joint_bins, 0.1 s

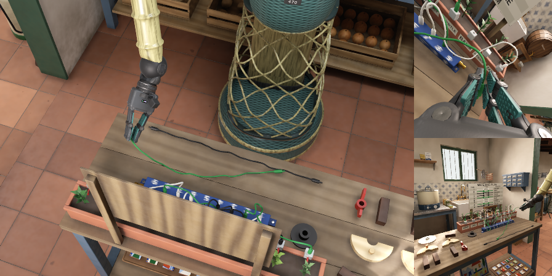R joints 143 27 -5 119 7 33 120, 786 -448 975, 78 -18 -60, 15 -88 46, 11. Torso joints 642. Base. Camera 1556 -59 2308, -51 -10 -85, -18 98 0

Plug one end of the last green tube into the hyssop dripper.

123 136 134 126 119 138 135 12 129 128 128 128
